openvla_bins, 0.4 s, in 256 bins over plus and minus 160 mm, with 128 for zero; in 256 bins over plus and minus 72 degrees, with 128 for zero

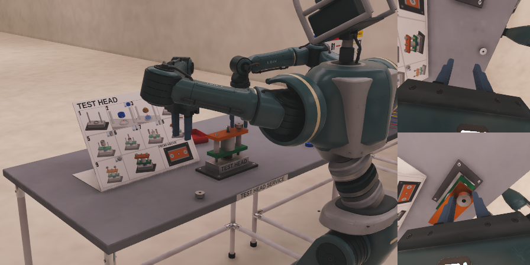R 143 -30 1687, -1 95 30, 100 -1 7, 37. L -52 6 1471, 0 95 30, 67 22 -71, 44. Base. Camera 628, 0 -95 -30

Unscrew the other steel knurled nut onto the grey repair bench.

128 128 128 127 215 155 85 128 128 128 128 128 128 103 128 128 128
